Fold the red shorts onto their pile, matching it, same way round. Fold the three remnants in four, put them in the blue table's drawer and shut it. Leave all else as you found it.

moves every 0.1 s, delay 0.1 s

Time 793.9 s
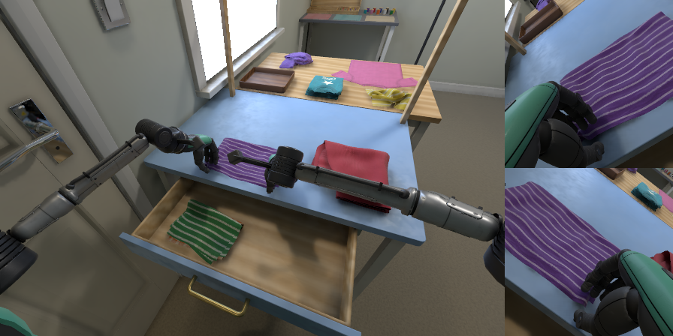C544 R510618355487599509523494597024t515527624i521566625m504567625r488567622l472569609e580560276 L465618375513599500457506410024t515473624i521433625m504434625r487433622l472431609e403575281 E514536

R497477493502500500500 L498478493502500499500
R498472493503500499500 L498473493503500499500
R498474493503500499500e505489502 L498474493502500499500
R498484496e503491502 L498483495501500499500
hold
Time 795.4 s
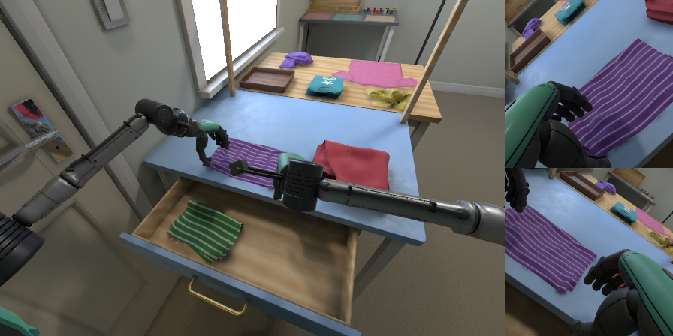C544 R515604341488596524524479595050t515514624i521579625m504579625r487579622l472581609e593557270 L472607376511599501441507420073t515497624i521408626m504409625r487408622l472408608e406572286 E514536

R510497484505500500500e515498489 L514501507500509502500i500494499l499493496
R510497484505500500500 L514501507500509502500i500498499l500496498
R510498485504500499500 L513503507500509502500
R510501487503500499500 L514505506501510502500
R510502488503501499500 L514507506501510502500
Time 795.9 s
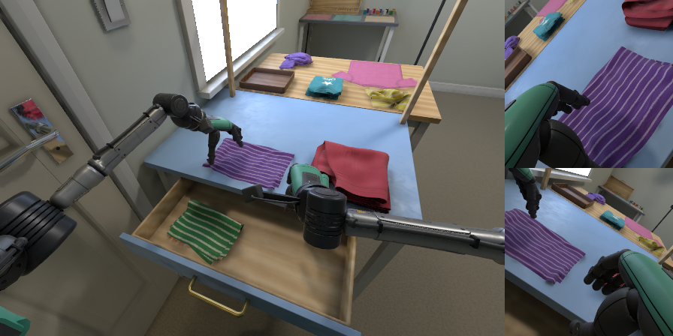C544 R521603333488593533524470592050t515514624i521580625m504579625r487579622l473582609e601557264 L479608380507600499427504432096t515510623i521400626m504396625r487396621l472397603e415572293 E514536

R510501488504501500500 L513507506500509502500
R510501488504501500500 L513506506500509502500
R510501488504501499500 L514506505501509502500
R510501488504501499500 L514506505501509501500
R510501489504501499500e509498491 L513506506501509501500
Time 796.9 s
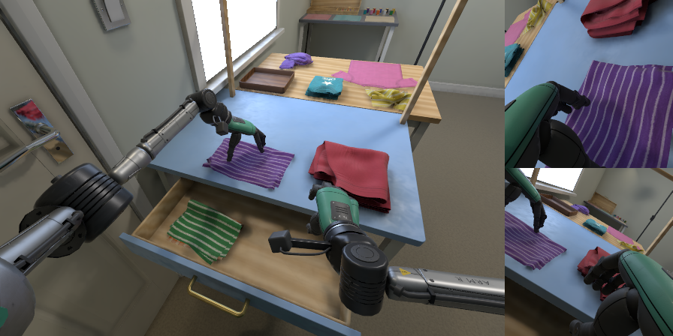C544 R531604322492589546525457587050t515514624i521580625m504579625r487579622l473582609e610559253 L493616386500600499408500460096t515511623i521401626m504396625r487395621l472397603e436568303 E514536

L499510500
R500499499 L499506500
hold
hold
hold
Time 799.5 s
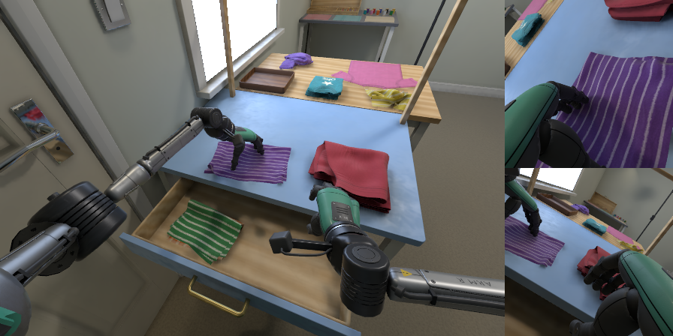C544 R531604321492589546525458587050t515514624i521580625m504579625r487579622l473582609e610559253 L494622386501600501425502434096t514511623i521396624m504395625r487395621l472397603e432573299 E514536

L502501500500487499500
L501501500500486500500t502498501
L501501500500486500500e497502499
L502501500500487500500
L502501500500487500500
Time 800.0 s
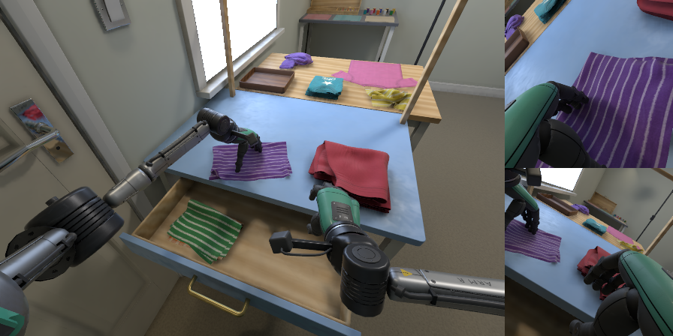C544 R531604321491589546525458587050t515514624i521580625m504579625r487579622l473582609e610559253 L495622386501600501443502418096t515511623i521396624m504396625r487395621l472397603e431575298 E514536

L502501500500486500500t502498501
L501501500501486500500
L502501499501487500500
L502501499500487500500
L502501498500486500500
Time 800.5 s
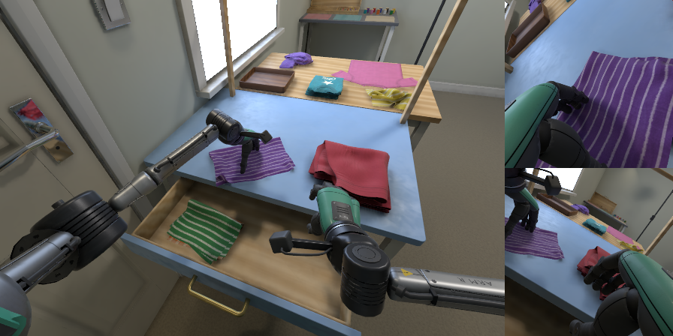C544 R531604321492589546525458587050t515514624i521580625m504579625r487579622l473582609e610559253 L495622386501600502465502406096t515510624i521396624m504396625r487395621l472397603e432577297 E514536

L502501497500486500500
L501501497500486500500t502499500
L501501498501486500500
L502501498501487500500t502500500
L502501497500487500500
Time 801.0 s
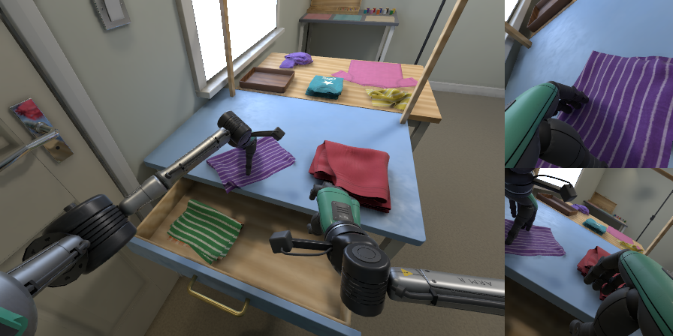C544 R531604321492589546525458587050t515514624i521580625m504579625r487579622l473582609e610559253 L496622385500600502490502401096t515510623i521396624m504395625r487395621l472397603e435578296 E514536

L502501497500486500500
L502501497500486500500
L502501497500487500500
L502501497500487500500
L501501498500486500500
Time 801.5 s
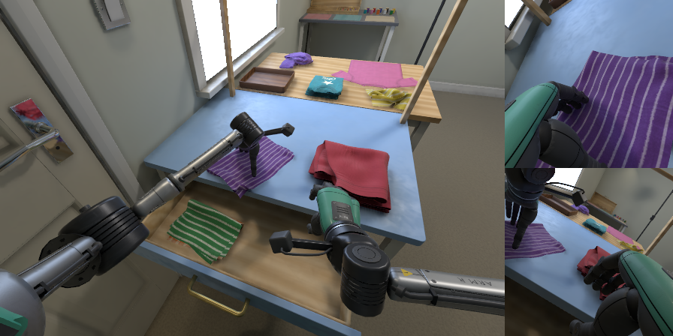C544 R531604321492589546525458587050t515514624i521580625m504579625r487579622l473582609e610559253 L497622383500600502514502401096t516510624i521396624m504395625r487395621l472397603e440580296 E514536

L501502498500486500500
L501502498500487501500t501500500
L501501498500492501500
Lt501499500
hold
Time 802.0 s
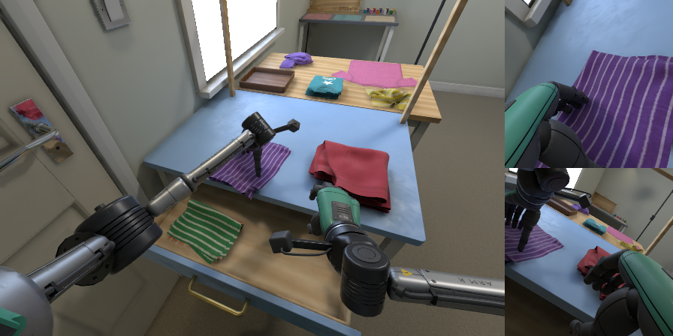C544 R531604321492589546525458587050t515514624i521580625m504579625r487579622l473582609e610559253 L497622382499600502534502406096t515511623i521396624m504395625r487395621l472397603e446580297 E514536

Lm500501500
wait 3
Lm499501500
hold
hold
Lm500501500
hold
hold
Lt501498499
Lt501497500
Lt501496500
hold
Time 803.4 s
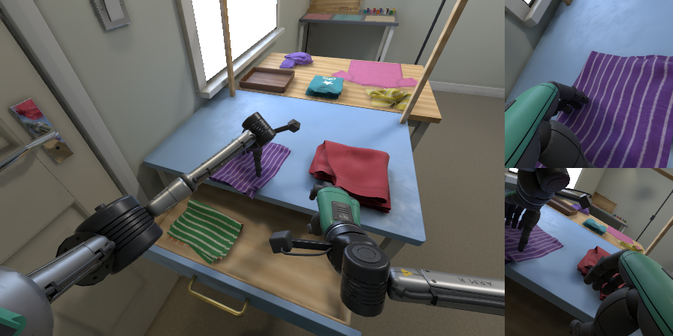C544 R531604321492589546525458587050t515514624i521580625m504579625r487579622l473582609e610559253 L497622382499600502534502406096t516509623i521396624m504396625r487395621l472397603e446580297 E514536

Lt500497501m501500501
L500501500
hold
Lt499498500
hold
hold
Lm500501500
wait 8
L500501498500497500500
L500501497500493500500
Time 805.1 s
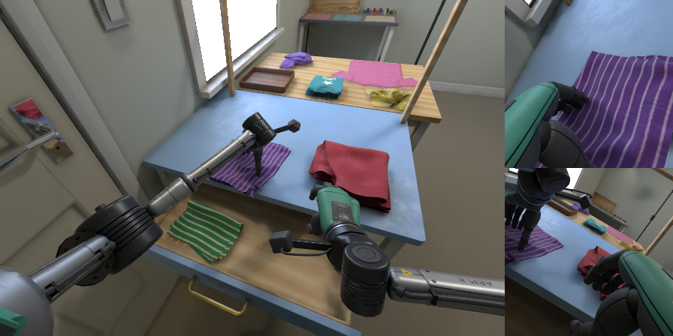C544 R531604321492589546525458587050t515514624i521580625m504579625r487579622l473582609e610559253 L497622382499600502534502406096t515507623i521396624m504396625r487395621l472397603e446580297 E514536

L500501496500492500500
L500501496500492500500t501500500m500500499e503498501
L500502495500492500500
L500502495500492500500t502500500
L501501495
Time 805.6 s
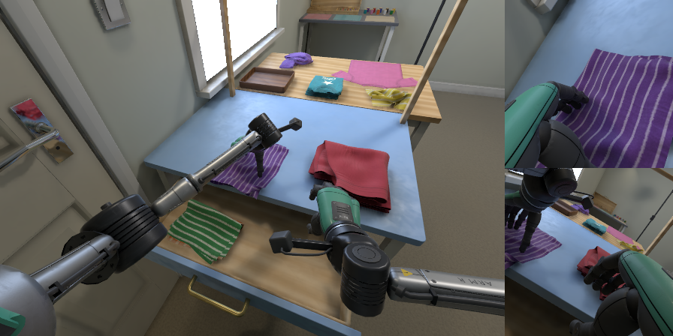C544 R531604321492589546525458587050t515514624i521580625m504579625r487579622l473582609e610559253 L497622380499600502548502412095t514506623i521396624m504396625r487395621l472397603e448579297 E514536

L501501495m500500501
L500501495
L499501495
L500497497
L500492499
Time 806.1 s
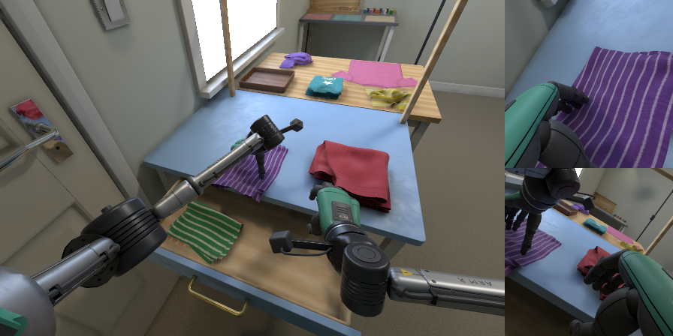C544 R531604321492589546525458587050t515514624i521580625m504579625r487579622l473582609e610559253 L497622378499600502550502413096t516506623i521396624m504395625r487395621l472397603e448580296 E514536

L500488500500500500500t499502501
L500488500t499504501
L500488500
L500489500
hold
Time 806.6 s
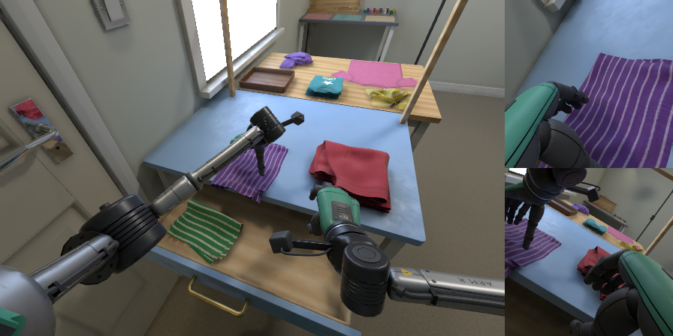C544 R531604321492589546525458587050t515514624i521580625m504579625r487579622l473582609e610559253 L497616378499600502550502413096t515510624i521396624m504396626r487395621l472397603e448579297 E514536

L500498500
hold
hold
R498499504501501500500t500499500i500501500m500501500r500501500l500501500 L496497500503504500500t500495501i500509501m500505500r500507500l500504502
R496499508502501500500 L492495499506509500500t500489501i500515501m500511500r500513500l500508504
R495499510502500500500l500501500 L490495499508511500500t500487501i500514501m500511500r500513500l500508504
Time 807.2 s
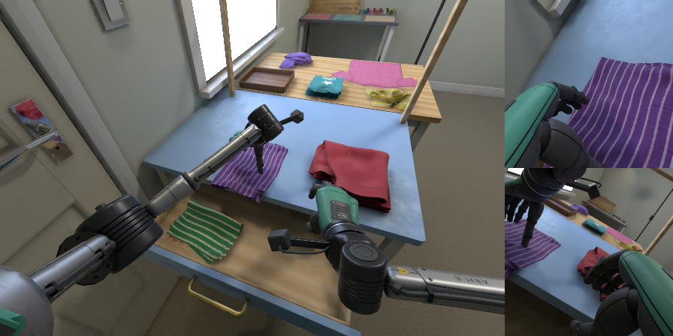C544 R530604322492588546525457587051t515514624i521580625m504580625r487580622l473582609e610559254 L496614378499600505546505411093t516508624i521401625m504398626r487399621l472399604e446579297 E514536

R495498510502500499500r500501500 L491495500508511500500t499489500i500512500m500512500r500513500l500507503
R495498509503500499500 L491495500508511500500t499491499i500511500m500512500r500512500l500509503
R496498509503501500500 L491495500507511500500t500491500i500504500m500512500r500506500l500510502
R496498509502501500500 L491495500507511500500t500497500i500504500m500505500r500505500l500508501
R496498509502500500500 L491495500508511500500t500496500m500504500l500505500
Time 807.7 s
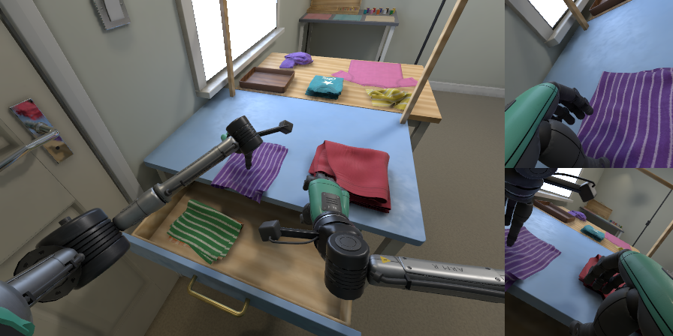C544 R528603328493586550526453584052t515513624i521580625m504580625r487581622l473583609e606560257 L492612378501598519526518405059t515491625i521417626m504417626r487417621l472414609e432582292 E514536

R495498509502500500500e494498507 L491495499508511500500t500497500e474497492
R495498510502501499500 L491494500507511501500
R496498510503501499500 L490495500507511501500i500502500
R495499510 L490496499508511499500t500493499i500505499m500503499
R491501516503500500500 L491497498508511498500t500499500i501500500m499500500
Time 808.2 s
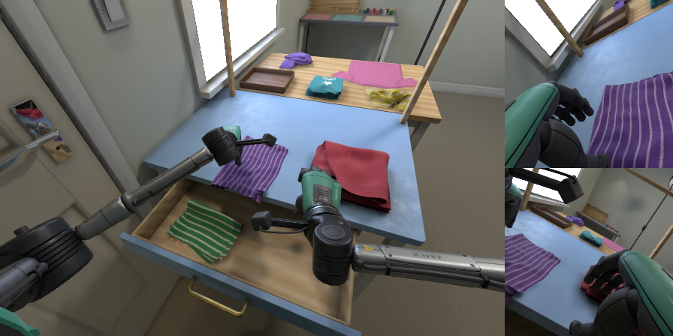C544 R526602333494584554526449582052t515513624i521580625m504580625r487581622l473583609e603561261 L487609378506595532506532405053t515487625i521420626m504419626r487419621l472417609e419581288 E514536

R486503523504499499500 L492497497508511497500i500499500
R484504526504499499500 L492498496508511496500m500499500
R484503526504500500500e480502515 L492499496509511495500i500499500
R484504525504500500500 L492499496509511495500
R485504526504500499500 L492499496508511496500
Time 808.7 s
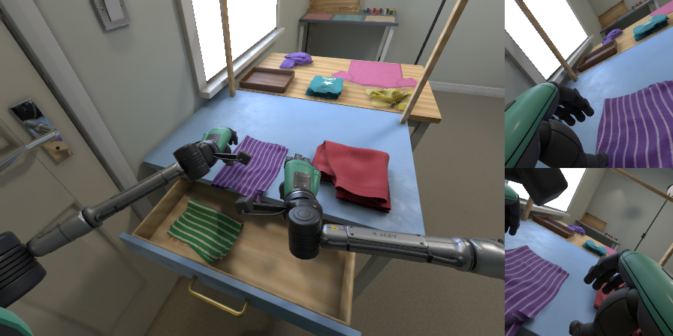C544 R518604346494580559525444579052t515513624i521580625m504580625r487581622l473583609e594563267 L483608377520587544490547412051t515486625i521420625m504420625r487419621l472417609e406579280 E514536

R485504526504500499500 L492499497508511496500
R485503526504500500500 L492499497509511496500
R484503526504499500500e477501511 L492499496509511496500
R485503524504499499500 L492499496508511496500
R491502514 L496499498504507497500
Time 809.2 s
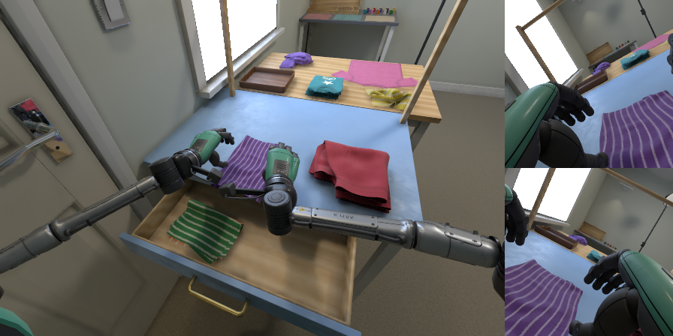C544 R510606361495576564524438575052t515513624i521580625m504580625r487581622l473583609e582565273 L479606375536578552476561425051t515486625i521420625m504420625r487419621l472417609e397576272 E514536

hold
hold
hold
hold
L499500500
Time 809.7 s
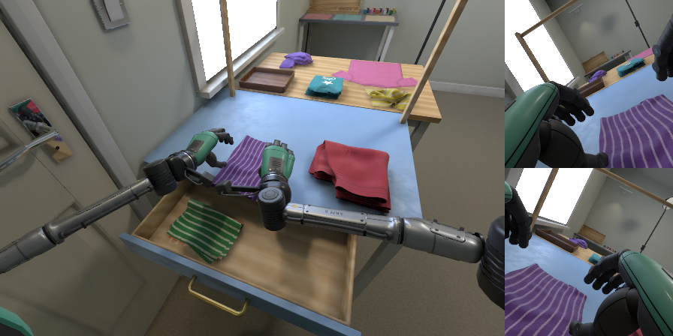C544 R508606363495575566523437574052t515513624i521580625m504580625r487581622l473583609e578565275 L479606375540576552475563427051t515486625i521420625m504420625r487419621l472417609e396576271 E514536

hold
L499500500
hold
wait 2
B496501500
B485503500
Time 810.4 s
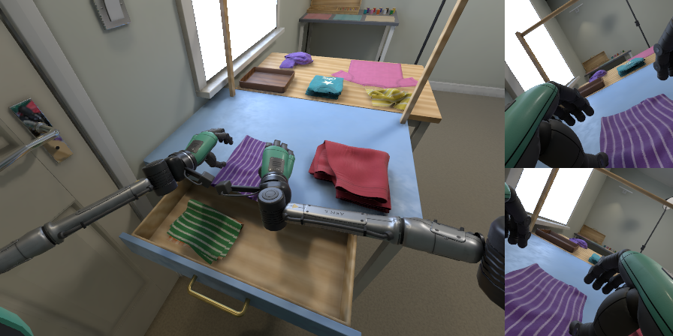C544 R508607363495575566523437574052t515513624i521580625m504580625r487581622l473583609e578565274 L478606375540576552475563427051t515486625i521420625m504420625r487419621l472417609e396576271 E514536

B469505500
R498496496501500500500 B456507500
B448509500
B447509500
B453508500
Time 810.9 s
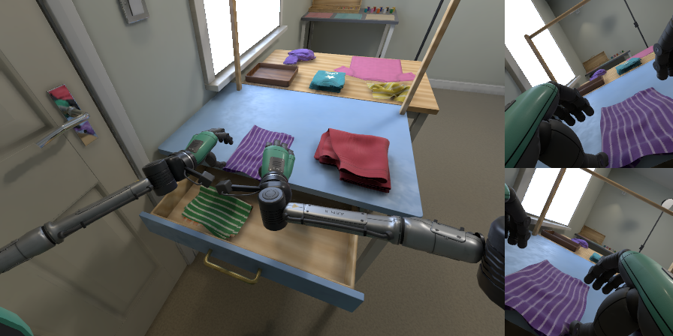C544 R508606364495575566523437574052t515513624i521580625m504580625r487581622l473583609e578565275 L478606375540576552475563427051t515486625i521420625m504420625r487419621l472417609e396576271 E514536

L501502502500500500500 B465506501
B480503500
hold
hold
hold
